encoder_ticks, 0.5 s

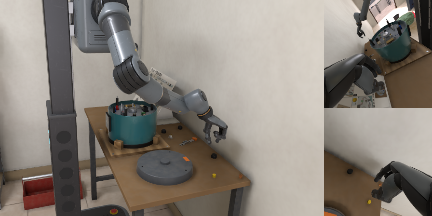R joints -4 55 -39 101 4 -41 66, 479 -328 147, 0 1 -100, 99 -14 0, 11, tips 17 27 123, 25 66 125, 6 43 74, -13 40 67. L joints -1 91 -40 117 116 -36 -81, 331 330 203, 0 0 -100, -17 99 0, 22, tips 17 -28 123, 25 -66 124, 6 -66 124, -13 -41 67. Torso joints 837. Base. Camera -178 -1300 682, 37 87 -33, 93 -37 5
2001,2669,1609,3203,2092,1582,2798,11,17,27,123,25,66,125,6,43,74,-13,40,67,2033,3080,1594,3385,3367,1634,1124,22,17,-28,123,25,-66,124,6,-66,124,-13,-41,67,837,0,0,2048

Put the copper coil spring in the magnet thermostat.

2060,2538,1659,3041,2042,1483,2912,11,17,27,123,25,66,125,6,44,74,-13,40,66,2033,3079,1594,3384,3367,1634,1124,22,17,-28,123,25,-66,124,6,-66,124,-13,-41,67,837,0,0,2048
